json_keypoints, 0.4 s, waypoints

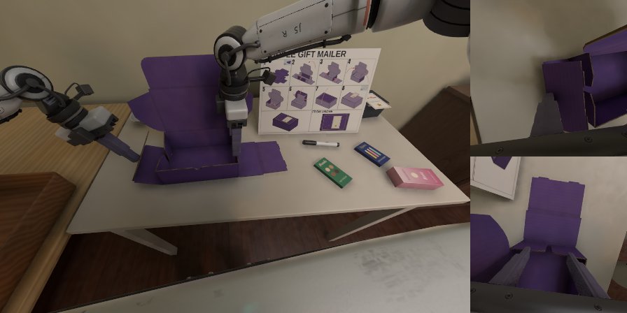R 487 -78 874, 1 -1 -100, -100 8 -1, 78. L 510 248 841, -2 -33 -94, -6 -94 33, 0. Base. Camera 142 -13 1239, 61 -12 -78, -19 -98 0
{"right": {"points": [485.5, -77.0, 993.6, 536.2, -81.5, 874.3, 438.1, -74.1, 873.0]}, "left": {"points": [512.8, 288.4, 954.1, 509.4, 239.0, 844.4, 510.7, 257.8, 837.7]}, "base": [0.0, 0.0, 0.000]}

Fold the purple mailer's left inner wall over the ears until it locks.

{"right": {"points": [487.2, -78.7, 982.7, 536.6, -83.2, 862.7, 437.7, -75.8, 862.7]}, "left": {"points": [510.2, 233.0, 992.0, 505.1, 164.1, 889.4, 509.1, 220.4, 869.0]}, "base": [0.0, -0.1, 0.000]}
